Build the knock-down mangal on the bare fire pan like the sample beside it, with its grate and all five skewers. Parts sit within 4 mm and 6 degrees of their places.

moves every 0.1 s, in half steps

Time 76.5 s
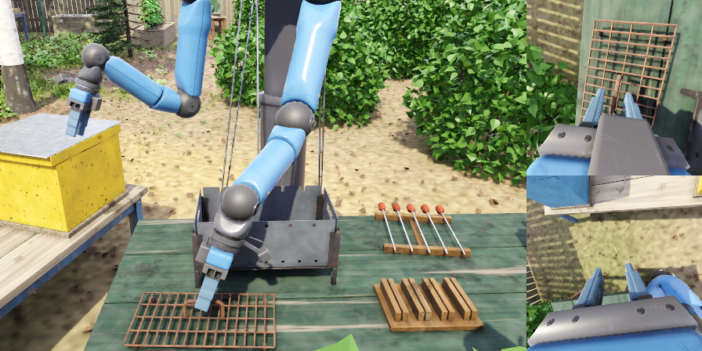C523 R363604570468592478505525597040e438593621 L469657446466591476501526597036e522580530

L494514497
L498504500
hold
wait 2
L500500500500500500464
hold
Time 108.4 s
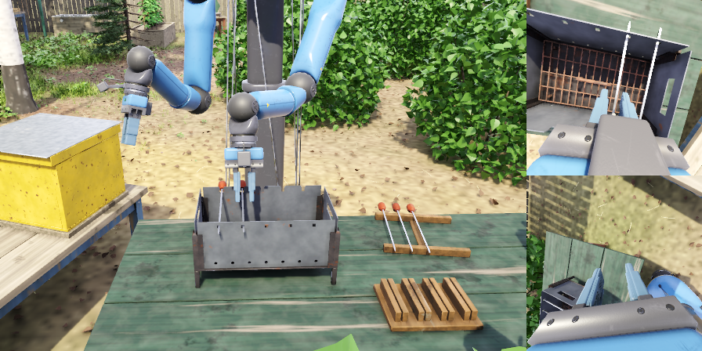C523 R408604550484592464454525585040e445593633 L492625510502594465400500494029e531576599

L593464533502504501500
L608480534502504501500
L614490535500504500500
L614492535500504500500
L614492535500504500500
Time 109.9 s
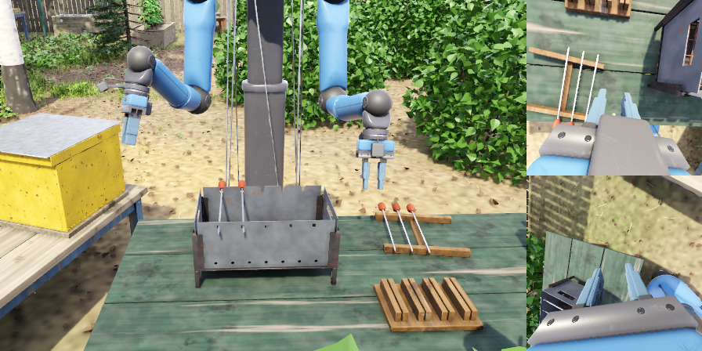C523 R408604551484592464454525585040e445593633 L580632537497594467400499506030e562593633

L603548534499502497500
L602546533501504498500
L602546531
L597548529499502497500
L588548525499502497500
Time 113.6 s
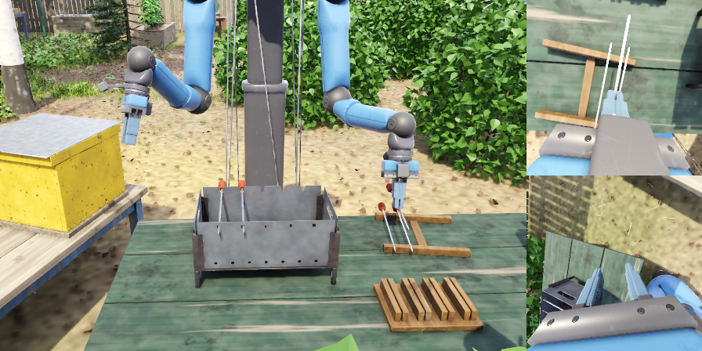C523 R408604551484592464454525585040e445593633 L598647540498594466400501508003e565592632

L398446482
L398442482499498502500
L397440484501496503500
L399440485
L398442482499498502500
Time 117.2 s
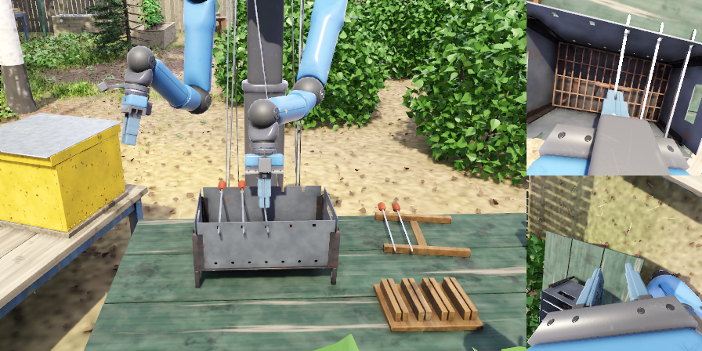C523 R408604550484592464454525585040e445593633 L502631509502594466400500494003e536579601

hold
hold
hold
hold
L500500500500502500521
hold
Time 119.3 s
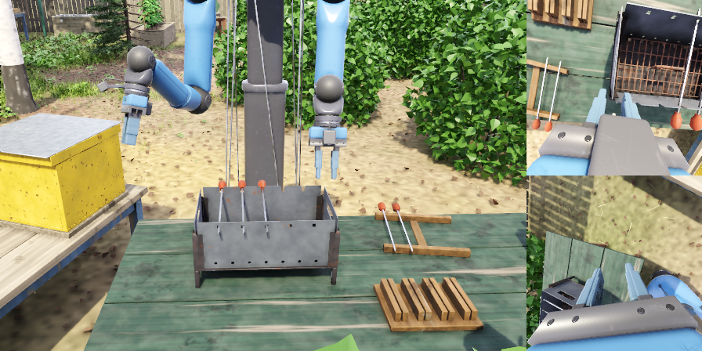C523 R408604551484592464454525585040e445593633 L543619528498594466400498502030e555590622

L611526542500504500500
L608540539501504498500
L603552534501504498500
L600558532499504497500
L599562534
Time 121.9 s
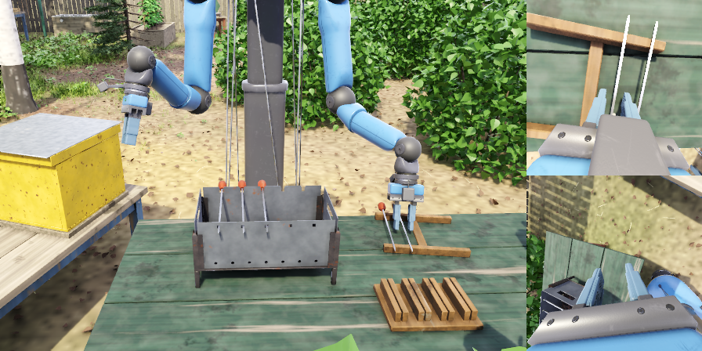C523 R408604550484592464454525585040e445593633 L605667544496594466401500511030e567592631

hold
hold
hold
L502500501500500500470
hold
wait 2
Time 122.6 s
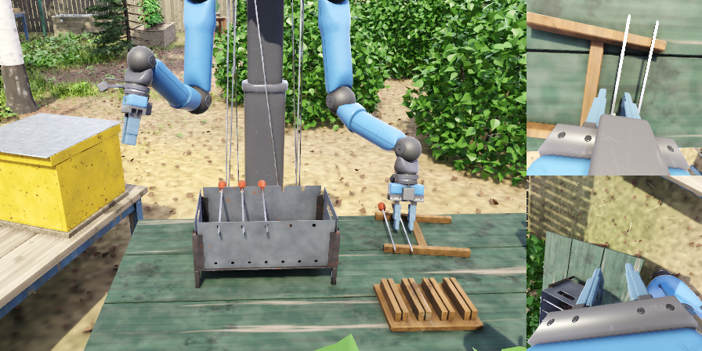C523 R408604551484592464454525585040e445593633 L605667544497594466401500511028e567592631

hold
hold
hold
hold
L498490499
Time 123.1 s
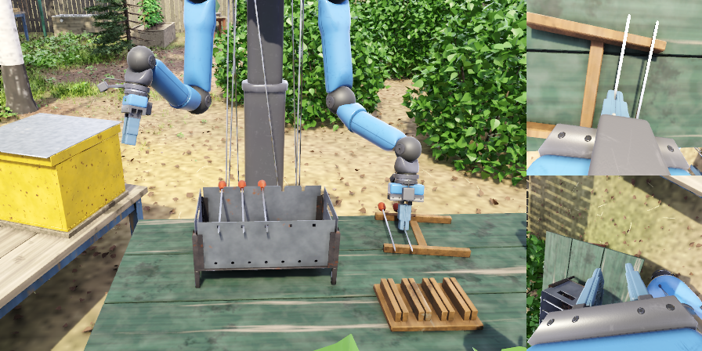C523 R408604551484592464454525585040e445593633 L605666544496594466401500511003e567592631

L498474499
L488452497
L470428492500498500500
L447416486500496500500
L425418480
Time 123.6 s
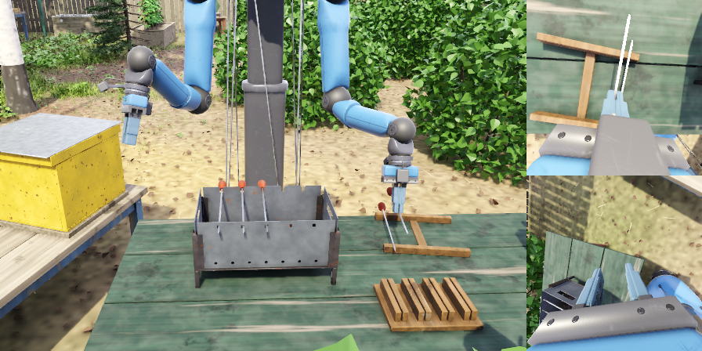C523 R408604551484592464454525585040e445593633 L597649542498594465400501509003e564593634

L410420475500496500500
L405424472501494503500
L403428471501496503500
L401432470499496502500
L398434471499494502500
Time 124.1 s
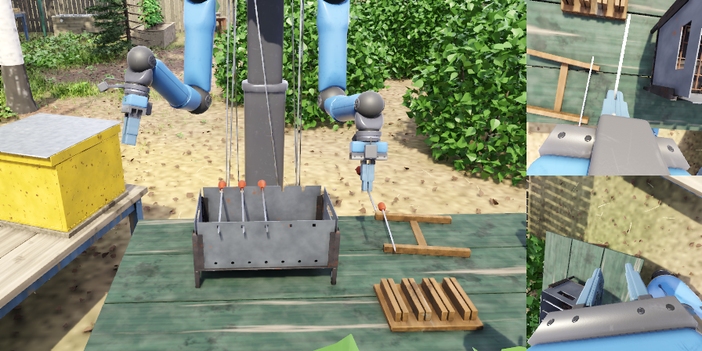C523 R408604551484592464454525585040e445593633 L570629534499594465400500504003e560593632

L395440470500494500500
L391450468500496500500
L388460466499496502500
L385474467501494503500
L382490468502494501500
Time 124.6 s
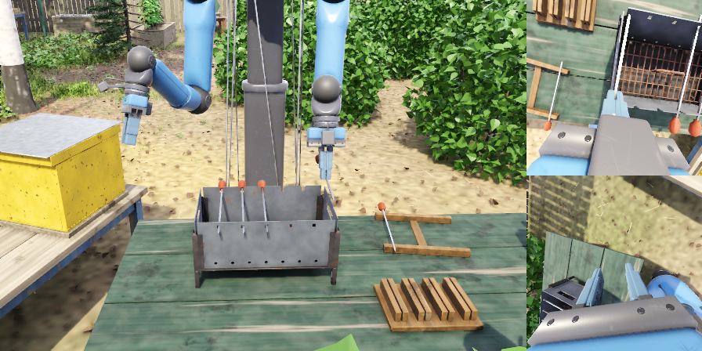C523 R408604551484592464454525585040e445593633 L539619525501594466400500498003e554590621

L384506469500494500500
L390520471
L411528477499498502500
L447532486499498502500
L477526493
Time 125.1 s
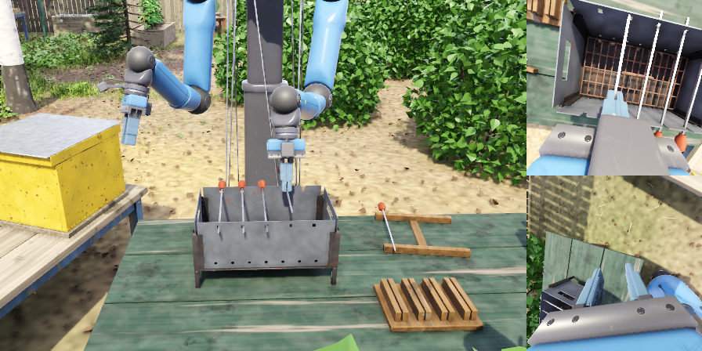C523 R408604550484592464454525585040e445593633 L516625519502594466400500495003e545586612

L494512499
hold
hold
hold
hold
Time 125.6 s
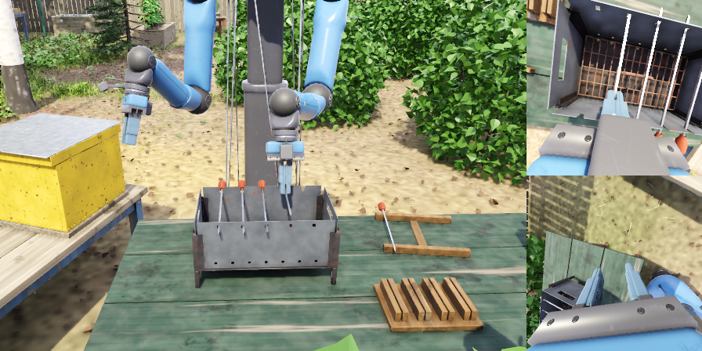C523 R408604551484592464454525585040e445593633 L516626519502594466400500495003e544586612

L500508500
L500518500
L499522497
L500518491
L500510487
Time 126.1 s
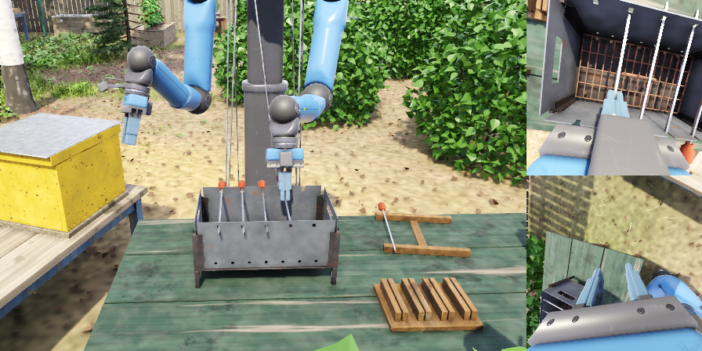C523 R408604551484592464454525585040e445593633 L516630518502594466400500495003e544586612

L502504483
L502500483
L502498481
L501498479
L502500477
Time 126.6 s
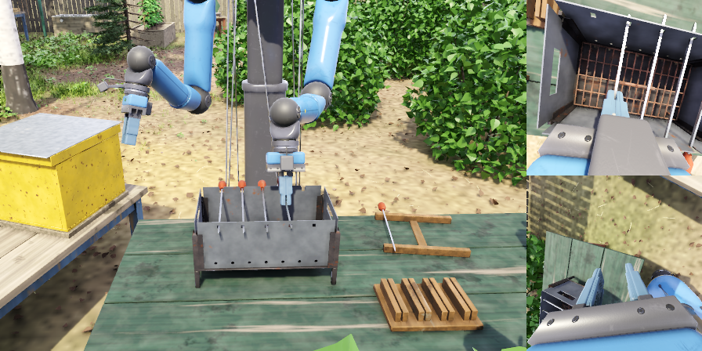C523 R408604551484592464454525585040e445593633 L516631512502594466400500495003e544584607

L501502479
L501504485
L500500491
hold
hold
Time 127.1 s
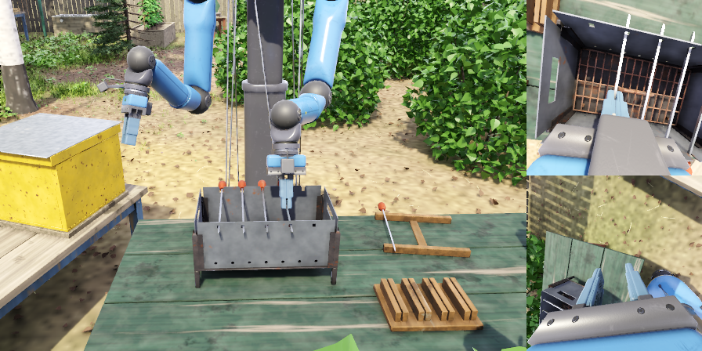C523 R408604551484592464454525585040e445593633 L516631509502594466400500495003e543582604

hold
hold
hold
L499500502501498498521
hold
L500500500500500500500
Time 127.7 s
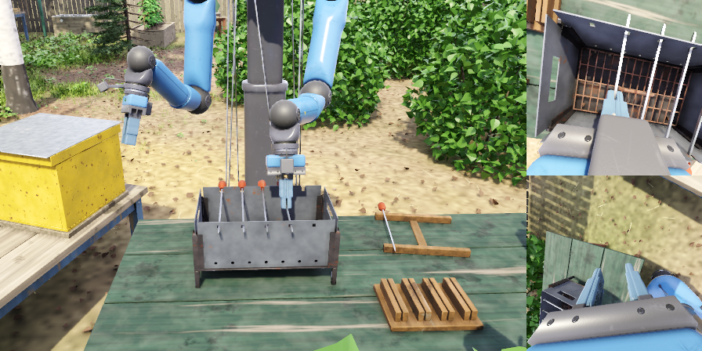C523 R408604551484592464454525585040e445593633 L516631509503594466400501494003e543582604

hold
hold
hold
L499496502
L500480504
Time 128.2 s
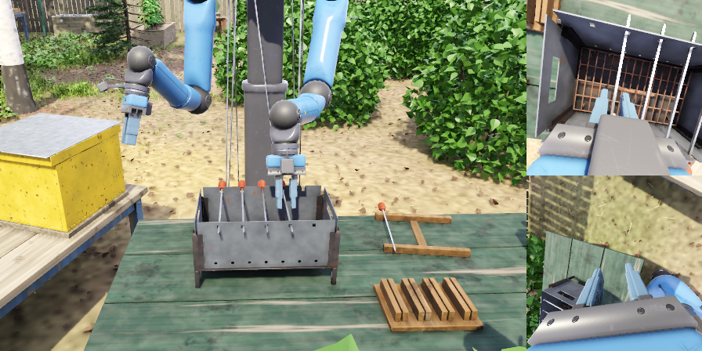C523 R408604551484592464454525585040e445593633 L516631509502594466400500494024e543582604

L505464509500500500506
L527448522500502500500
L556442536
L583456544500504500500
L598476549500506500500
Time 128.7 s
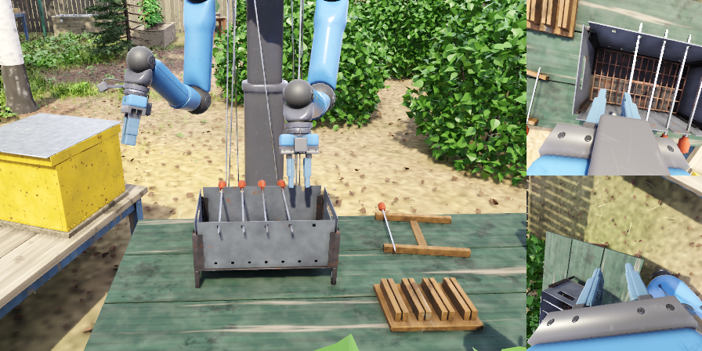C523 R408604551484592464454525585040e445593633 L527619516501594465400500496030e548586611

L606494553500506500500
L606504556501506498500
L605514555501506498500
L601522553500506500500
L602530551500506500500
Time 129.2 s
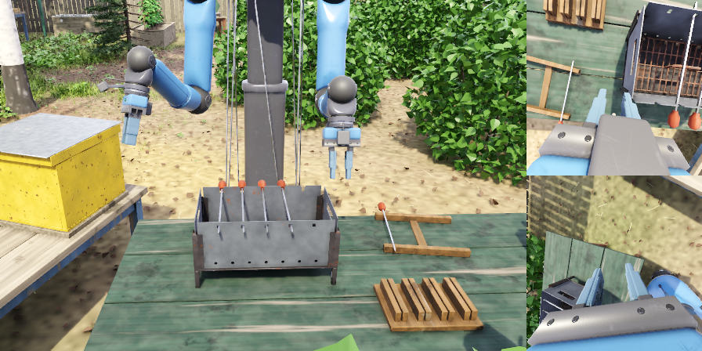C523 R408604551484592464454525585040e445593633 L556621531499594465400500502030e558592627

L600536550501504498500
L594546549501504498500
L588556547501504498500
L584566547500504500500
L577574543500504500500
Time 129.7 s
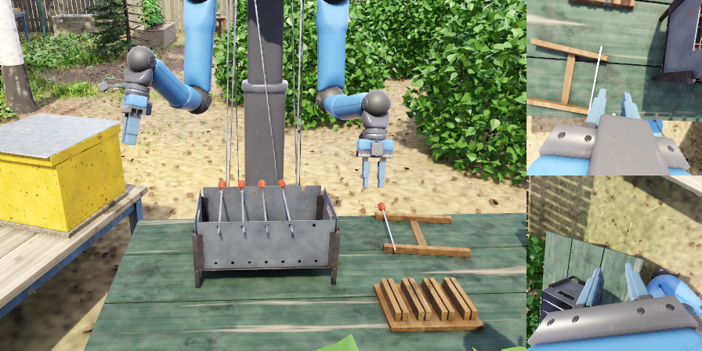C523 R408604551484592464454525585040e445593633 L581635545497594466400500507030e560593640

L569580537501504498500
L558578528
L536562513
L517542502
L505520498
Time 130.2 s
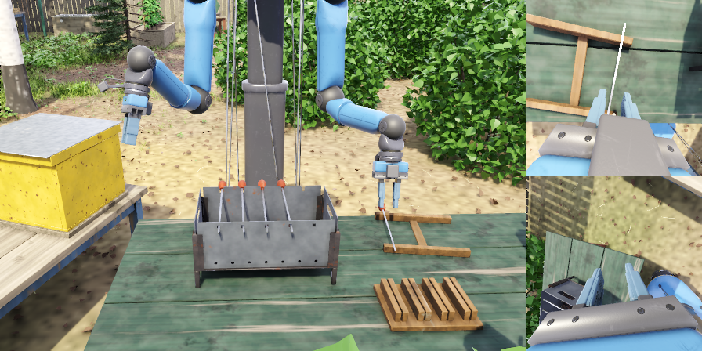C523 R408604551484592464454525585040e445593633 L594653550497594466400500509030e560594642

L500504500
hold
hold
L500498500500502500500
L500500500
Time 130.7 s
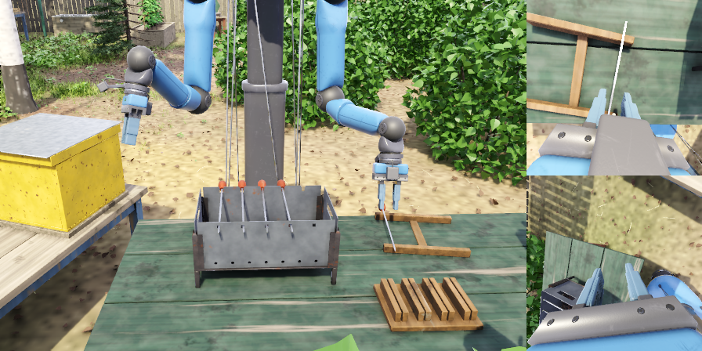C523 R408604551484592464454525585040e445593633 L594653550497594466400501510030e560594642

hold
hold
L499516493
L500532487
L500542482
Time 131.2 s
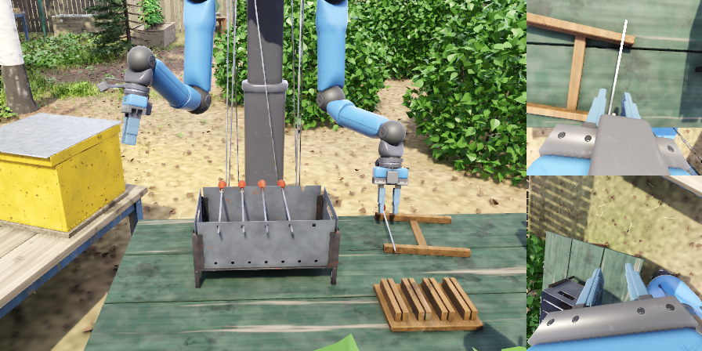C523 R408604551484592464454525585040e445593633 L594657549497594466400501510030e561593640

L500544482499502502500
L498540486
L499532488
L498518495
L501504498
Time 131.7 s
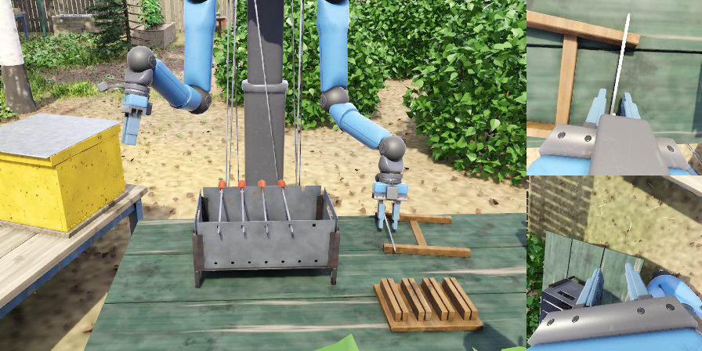C523 R408604550484592464454525585040e445593633 L594667545496594466401500511030e563593636

hold
hold
hold
L500500500500500500470
hold
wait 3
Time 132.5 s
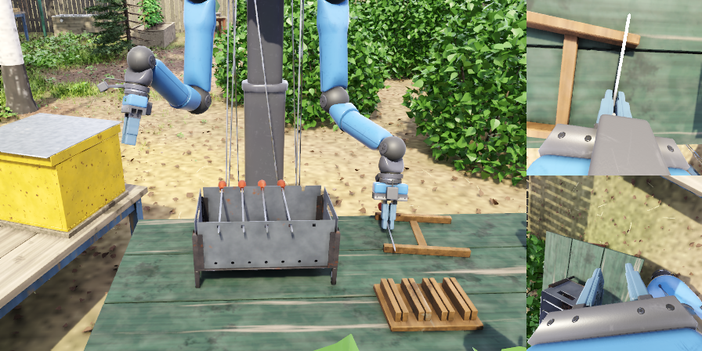C523 R408604551484592464454525585040e445593633 L594667545496594466401500511009e563593636

hold
hold
hold
L500490500
L500476500
L490458497500498500500
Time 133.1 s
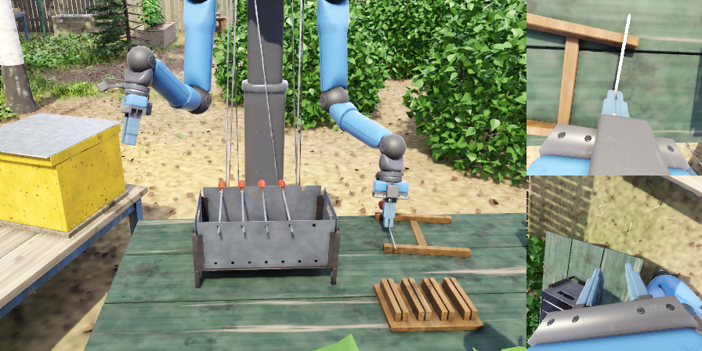C523 R408604551484592464454525585040e445593633 L594664545496594466401500511003e563593636

L476438491
L453428482500498500500
L431428473500496500500
L418428467500494500500
L416428466500494500500
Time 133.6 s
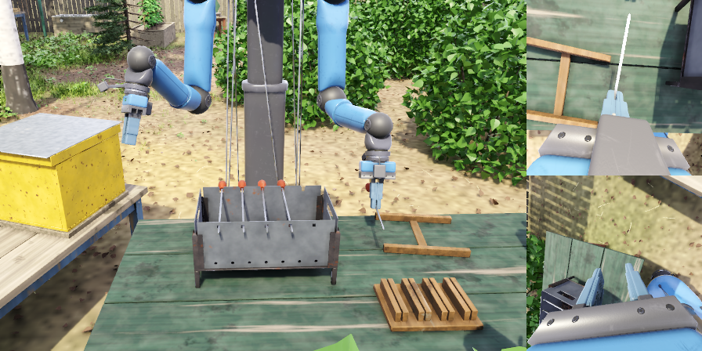C523 R408604551484592464454525585040e445593633 L582648541498594466400500507003e560593637

L416426466501494503500
L418424467501494503500
L419424466499496502500
L418428467499496502500
L412440467502494501500
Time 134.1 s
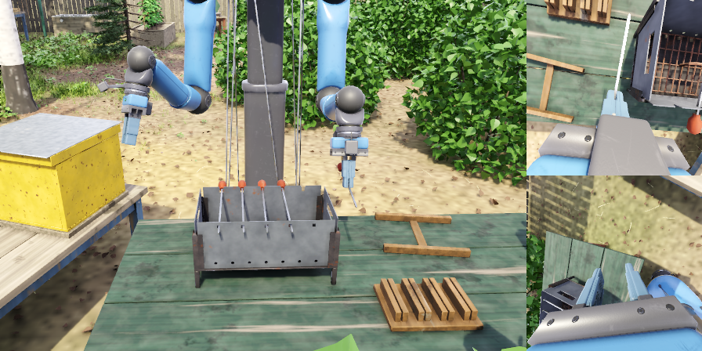C523 R408604551484592464454525585040e445593633 L557625530499594465400500501003e558592628

L403456462500494500500
L401482461500494500500
L405512463500494500500
L425528471500494500500
L459532485
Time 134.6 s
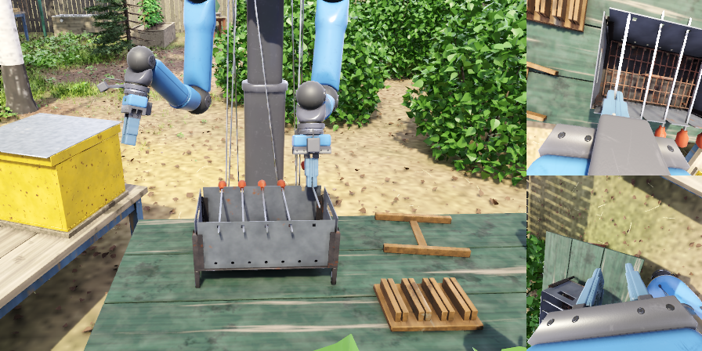C523 R408604550484592465454525585040e445593633 L532623521502594466400501495003e550588615

L485526495
L496512500
hold
hold
hold
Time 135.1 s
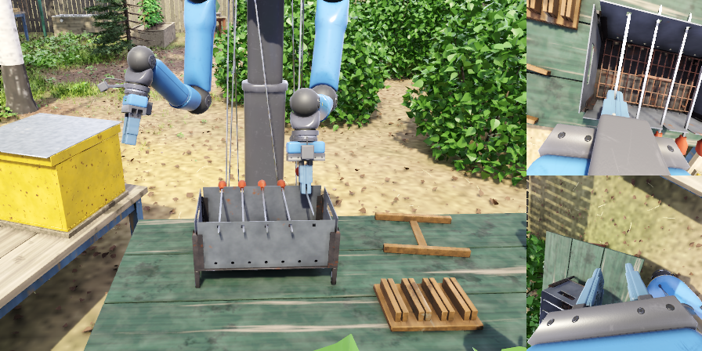C523 R408604551484592464454525585040e445593633 L529626520502594466400500495003e549588615

hold
L501508498498500499500
L502518496
L503520495
L502518492
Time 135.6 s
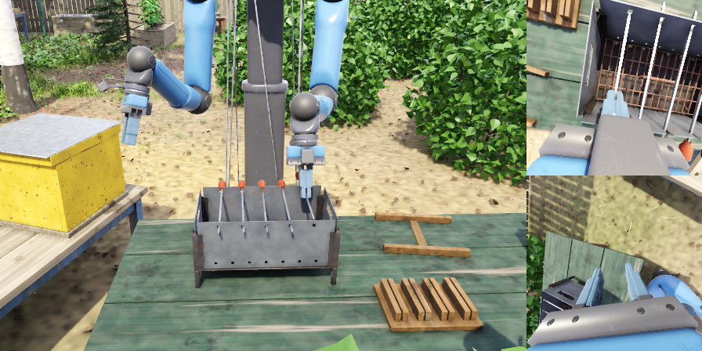C523 R408604551484592464454525585040e445593633 L530629519502594465400501495003e550588615

L500510487
L499504484
L500498482
L502498483
L503498479
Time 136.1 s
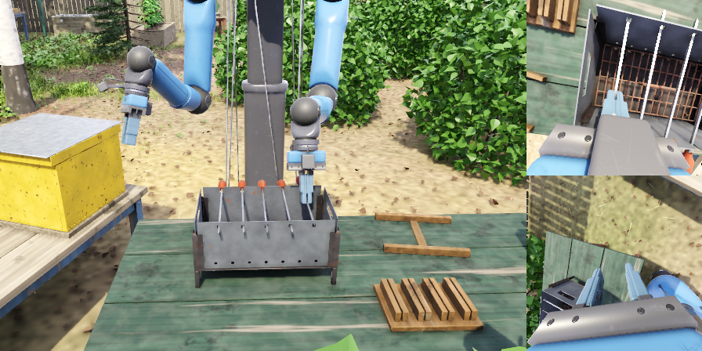C523 R408604551484592464454525585040e445593633 L530631515502594465400500495003e549587612

L502500477
L500500478
L501504485
L502502492
hold
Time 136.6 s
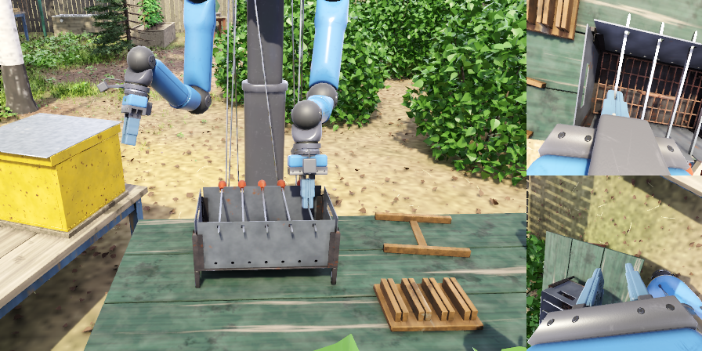C523 R408604550484592464454525585040e445593633 L530632510502594465400500495003e548585607

hold
hold
hold
L500500500500500500521
hold
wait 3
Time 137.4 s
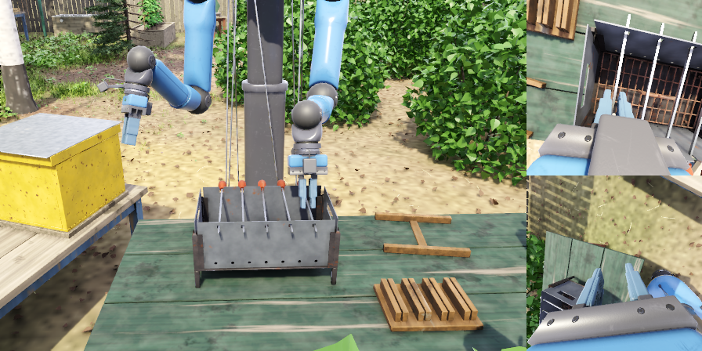C523 R408604551484592464454525585040e445593633 L530632510502594465400500495021e548585607

hold
hold
hold
L499490502
L500476504
L499460521500500500536
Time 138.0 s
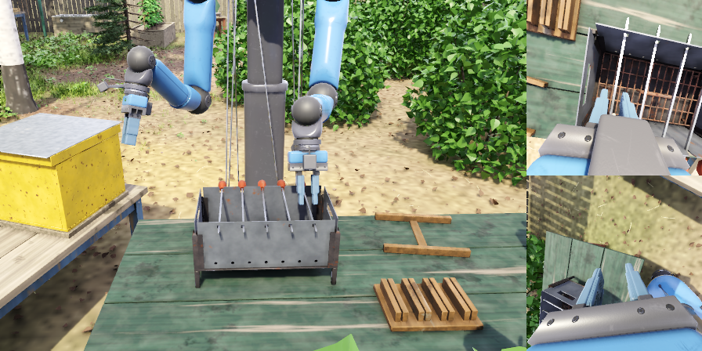C523 R408604550484592464454525585040e445593633 L530628511502594465400500495024e548585608

L500448547499502502500
L503448572498504504500
L505460596500504504500
L504466606500504504500
L504466608499506506500
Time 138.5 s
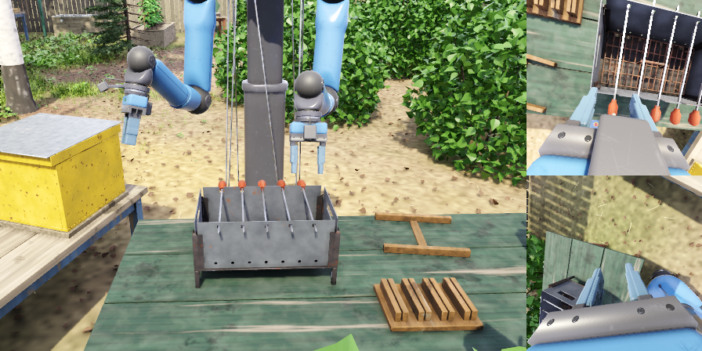C523 R408604551484592464454525585040e445593633 L531616534497593464400497498060e552591624

L504464606499506506500
L506464607500506504500
L504464606500504504500
L503466601500504504500
L505472582500504504500
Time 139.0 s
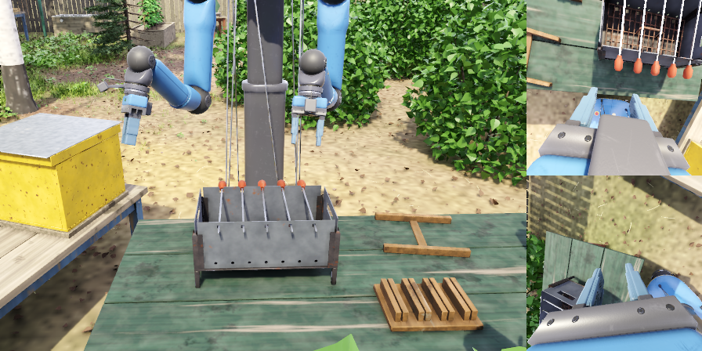C523 R408604551484592464454525585040e445593633 L532606562491592463400492503060e558594647

L504480557
L501488529
L499496511
hold
hold
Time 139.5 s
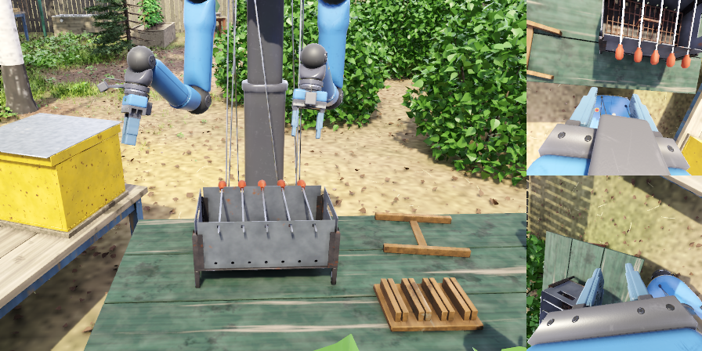C523 R408604550484592464454525585040e445593633 L533604568491593463400491504060e561593653

hold
hold
hold
hold
hold
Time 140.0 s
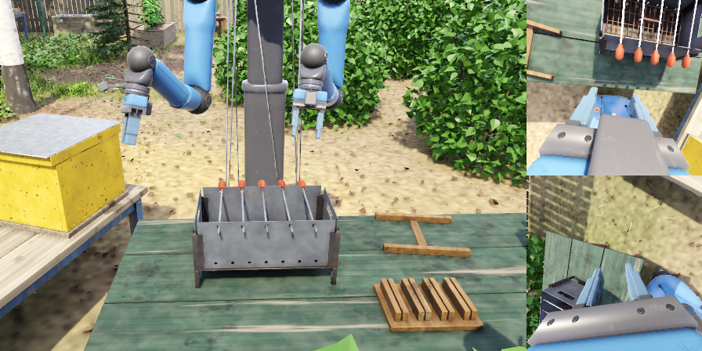C523 R408604551484592464454525585040e445593633 L533604568491593463400491504060e560593652

hold
hold
hold
hold
hold
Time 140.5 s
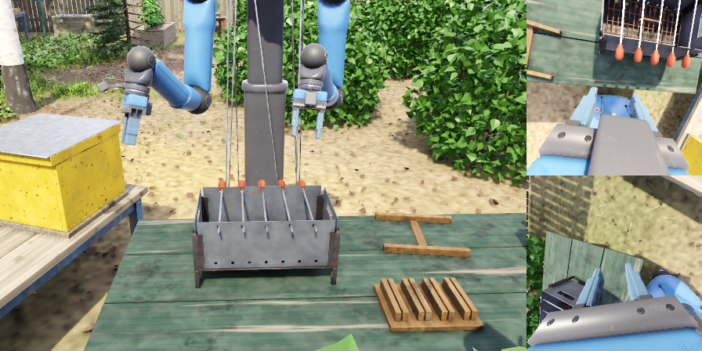C523 R408604551484592464454525585040e445593633 L533604568491593463400491504060e560593652

done
